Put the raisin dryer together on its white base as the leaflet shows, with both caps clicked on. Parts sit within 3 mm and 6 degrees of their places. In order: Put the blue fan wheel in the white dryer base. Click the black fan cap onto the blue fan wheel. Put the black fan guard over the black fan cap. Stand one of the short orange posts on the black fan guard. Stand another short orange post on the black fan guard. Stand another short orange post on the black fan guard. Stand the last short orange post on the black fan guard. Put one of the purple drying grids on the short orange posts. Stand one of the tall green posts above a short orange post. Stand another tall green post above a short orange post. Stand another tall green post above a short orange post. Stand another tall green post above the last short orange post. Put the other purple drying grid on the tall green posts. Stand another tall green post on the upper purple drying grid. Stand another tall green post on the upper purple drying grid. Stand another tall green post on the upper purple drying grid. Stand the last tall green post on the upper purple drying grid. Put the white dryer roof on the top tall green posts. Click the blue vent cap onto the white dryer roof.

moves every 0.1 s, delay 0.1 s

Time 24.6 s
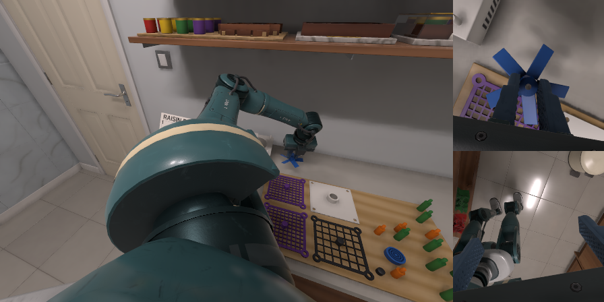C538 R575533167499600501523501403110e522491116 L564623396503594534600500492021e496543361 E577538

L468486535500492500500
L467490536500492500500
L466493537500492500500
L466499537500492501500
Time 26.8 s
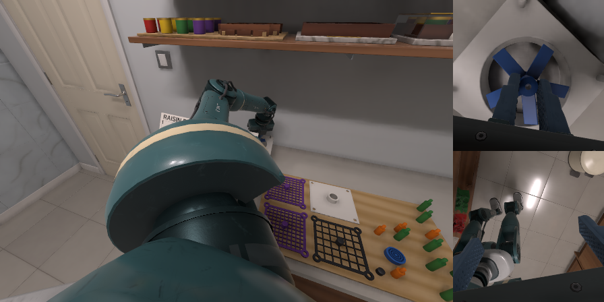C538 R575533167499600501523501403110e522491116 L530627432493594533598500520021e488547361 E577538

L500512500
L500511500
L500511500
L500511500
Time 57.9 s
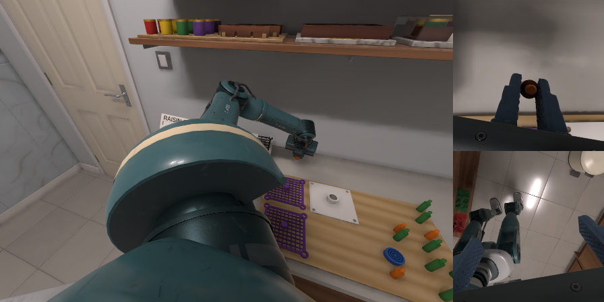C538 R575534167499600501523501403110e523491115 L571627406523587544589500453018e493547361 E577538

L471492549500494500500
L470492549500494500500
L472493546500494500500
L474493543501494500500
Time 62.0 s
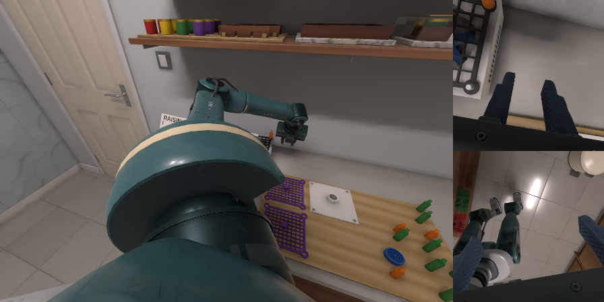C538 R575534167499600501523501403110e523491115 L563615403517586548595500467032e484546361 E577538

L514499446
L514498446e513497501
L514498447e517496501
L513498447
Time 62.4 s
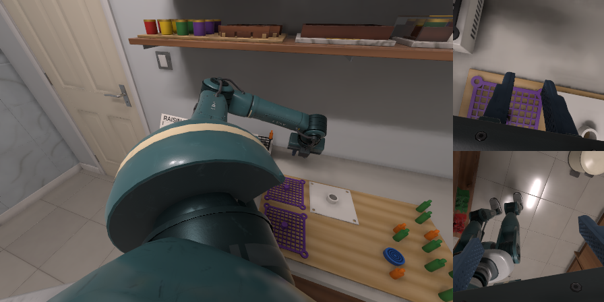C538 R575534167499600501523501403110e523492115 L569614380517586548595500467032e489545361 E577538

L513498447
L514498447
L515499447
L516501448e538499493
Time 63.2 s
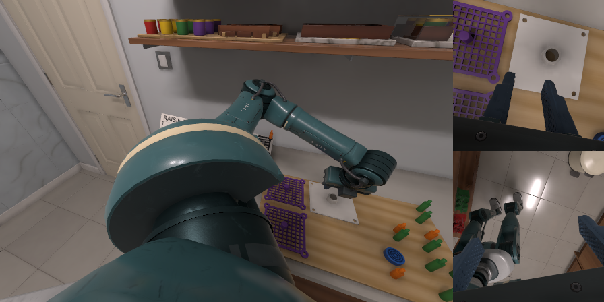C538 R575534167499600501523501403110e523491115 L582614339517586548595500467032e513545357 E577538

L523508451e546504475
L525510452
L526511454
L527513454
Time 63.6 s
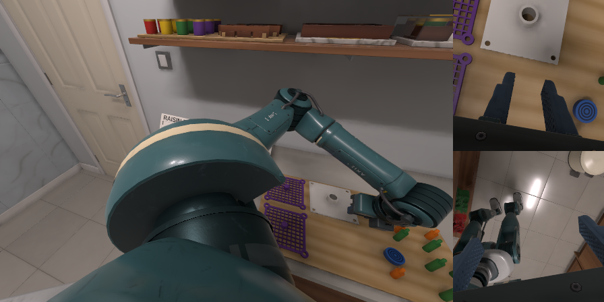C538 R575534167499600500523501403110e523491115 L594618317516586548595500468032e536549343 E577538

L528515455
L528515456500500500500
L527515459
L526514463
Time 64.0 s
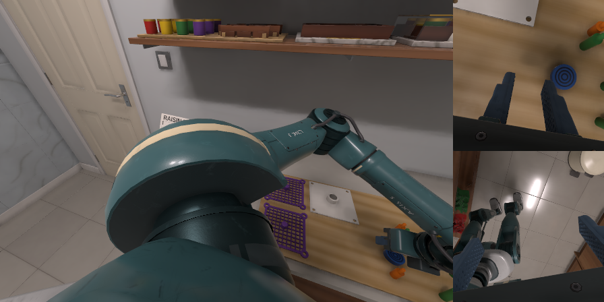C538 R575534167499600500523501403110e523491115 L606624299516586548595501468032e551555327 E577538

L520512471
L514508480
L507504490
L503501497
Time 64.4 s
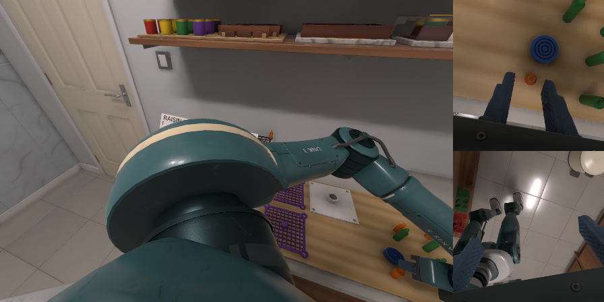C538 R575534167499600501523501403110e523491115 L612628290516586548595500468032e556558317 E577538

hold
hold
hold
Le497511501
Le494519502
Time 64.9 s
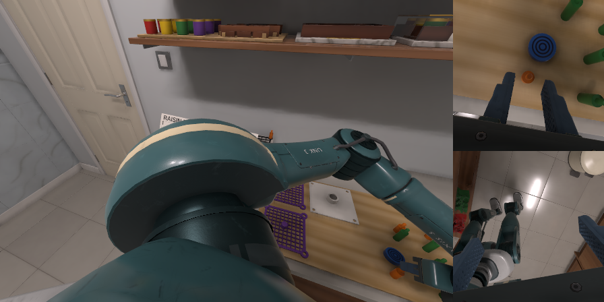C538 R575534167499600501523501403110e523491115 L612628290517586548595500467032e555560317 E577538

Le493522502
Le494518501
hold
hold
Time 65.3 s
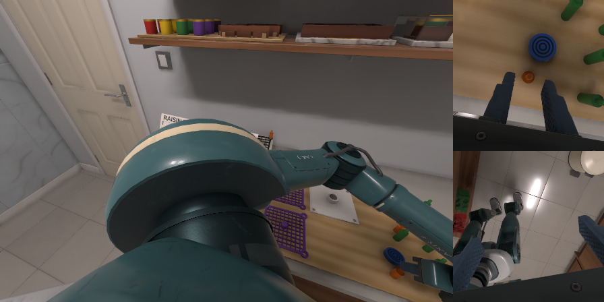C538 R575534167499600501523501403110e523491115 L612628290516586547595500468032e553567317 E577538

hold
L501507503
L503515506
L504523508
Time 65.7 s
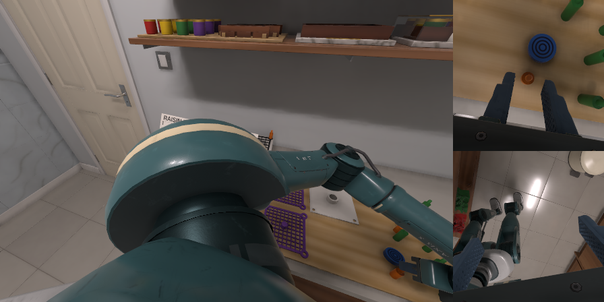C538 R575534167499600501523501403110e523491115 L613631291516586548595500468032e553568317 E577538

L504525509499500500500
L503525506
L501523503
L501519500
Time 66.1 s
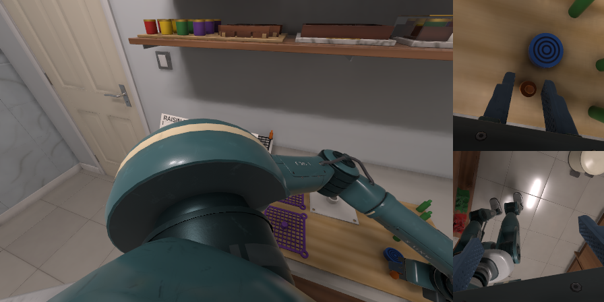C538 R575534167499600501523501403110e523491115 L614640294516587547595500468032e552571317 E577538

L500514500
L500508500
hold
hold
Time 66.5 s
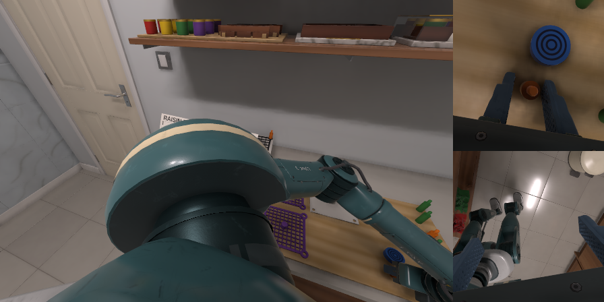C538 R575534167499600501523501403110e523491115 L614645294516587547595500467032e552574315 E577538

hold
L500499500500500500468
hold
L500500500
hold
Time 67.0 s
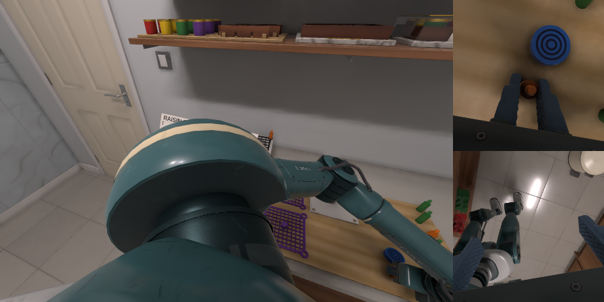C538 R575534167499600501523501403110e523491115 L614645294516587547595500467018e552574315 E577538

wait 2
L500495501
L499485502
L493479512500499500500
L484481528500498500500
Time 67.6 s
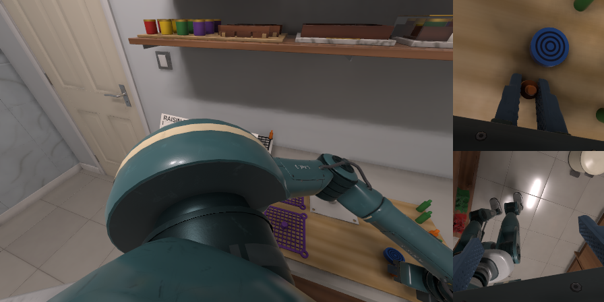C538 R575534167499600501523501403110e522491115 L613641294516587547595500467018e551572318 E577538

L476484542
L472484547500498500500
L472484547500497500500
L472484548500497501500
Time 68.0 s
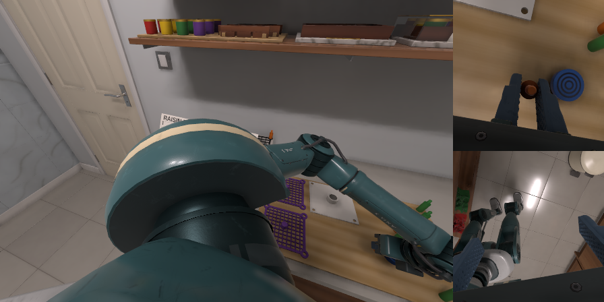C538 R575534167499600501523501403110e523491115 L603634311516587547595499470018e540567336 E577538

L472484548500497501500
L472484548
L471484548501498500500
L472484548501497500500
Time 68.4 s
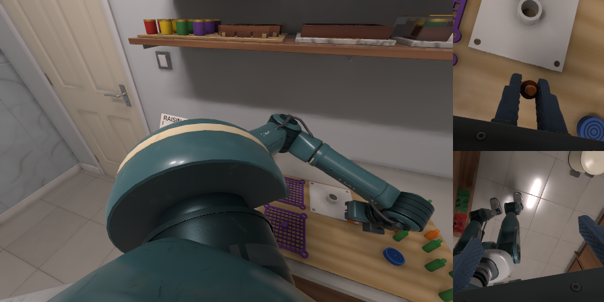C538 R575534167499600501523501403110e523492115 L591627331514587548596500473018e523561350 E577538

L472484548500497500500
L472485548500497500500
L471486549
L471488549500498500500
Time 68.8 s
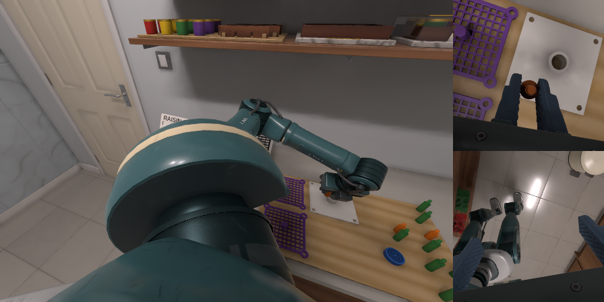C538 R575534167499600501523501403110e523492115 L579620351512587549597499477018e505555358 E577538

L471490549500497500500
L471492550
L471494550500497500500
L470496550
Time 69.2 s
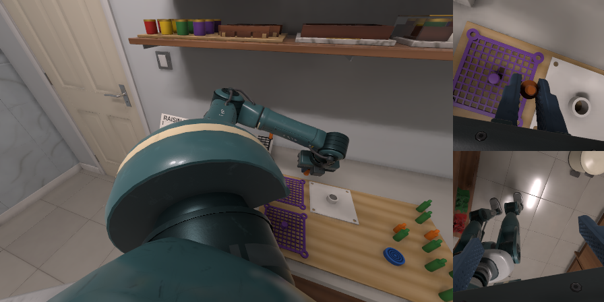C538 R575534167499600501523501403110e523491115 L567616371510587549598500480018e488550361 E577538

L470498550500498500500
L470499551501497500500
L471501550501497500500
L471503549500498500500
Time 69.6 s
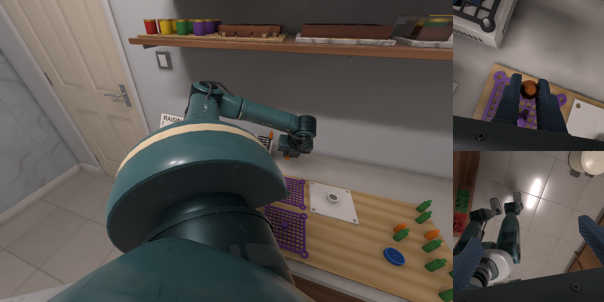C538 R575534167499600501523501403110e523491115 L554616392508587549599500484018e477546360 E577538

L471504550500498500500
L471505550500497500500
L471506549
L470505550500498500500
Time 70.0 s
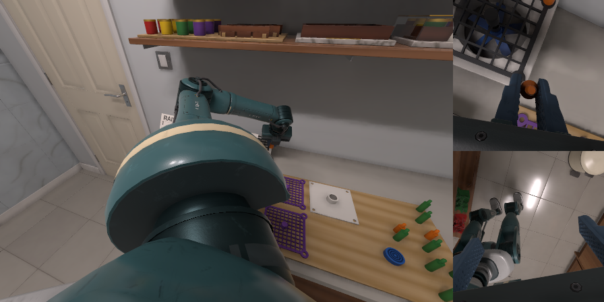C538 R575534167499600501523501403110e523491115 L541618413506587549599500487018e472545360 E577538

L470505550501497500500
L471505550501497500500
L472505548500498500500
L473504545500498499500
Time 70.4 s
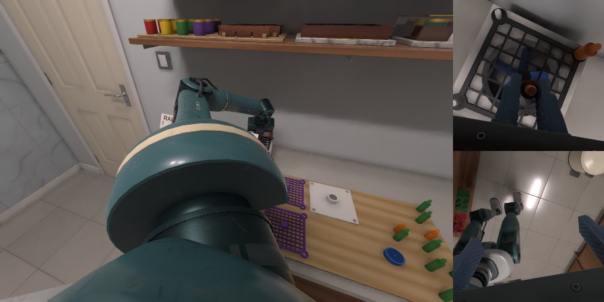C538 R575534167499600501523501403110e523492115 L528620434504587550600500491018e474546360 E577538

L477504539501498499500
L483503529
L490502518
hold
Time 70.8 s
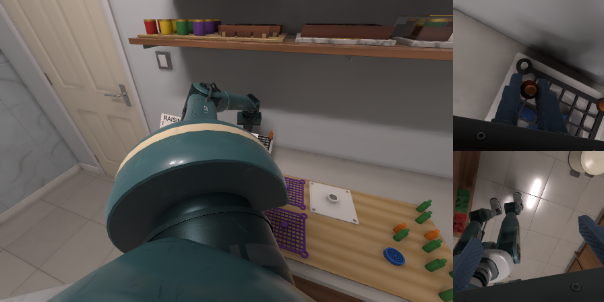C538 R575534167499600501523501403110e523492115 L519621448504587550600499493018e480550360 E577538

hold
hold
L500500500
L501500503
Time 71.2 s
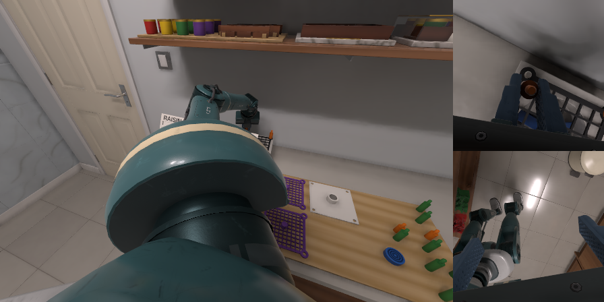C538 R575534167499600501523501403110e523491115 L519621449504586550600500493018e480550360 E577538

L502501508
L502502510
L502502510
L501503508
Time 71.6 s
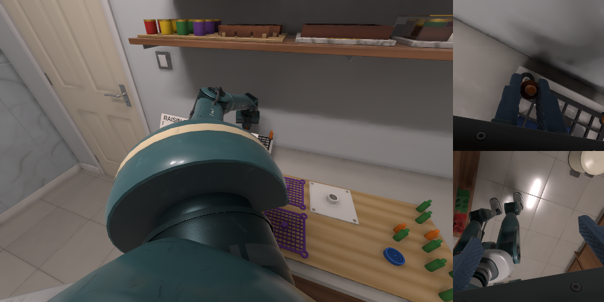C538 R575534167499600501523501403110e523491115 L519622452504587550600500493018e486553360 E577538

L501507504
L500510501
L500510500
L500509500
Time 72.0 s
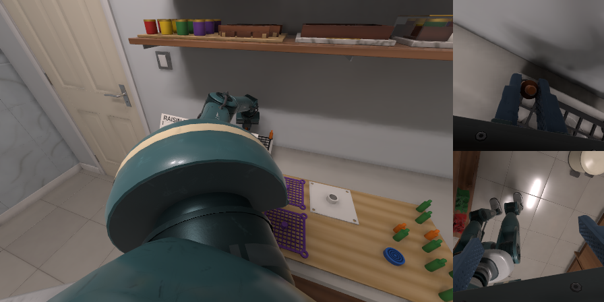C538 R575534167499600501523501403110e523491115 L520624454504586550600500493018e489555360 E577538

L500510500
L500508500
hold
hold
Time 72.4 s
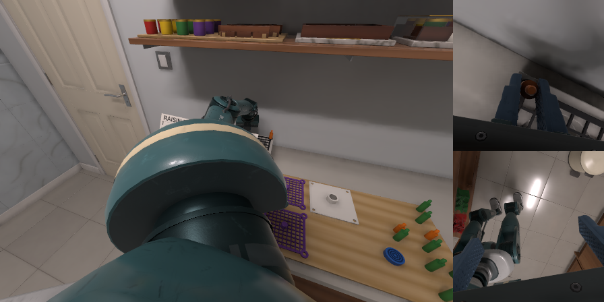C538 R575534167499600501523501403110e523491115 L520628454504586550600500493018e491557360 E577538

hold
L500502499500500500514
hold
L500502500
hold
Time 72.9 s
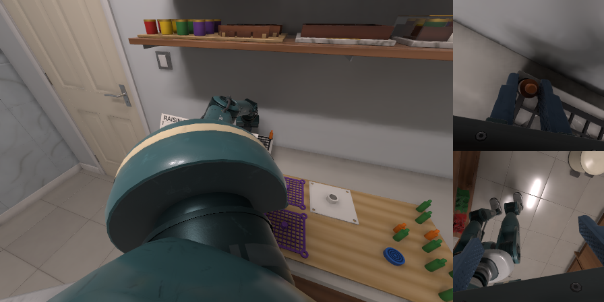C538 R575534167499600501523501403110e523491115 L520628454504586550600500493032e491557360 E577538

L500494500
L500483500
L502472498
L506463494
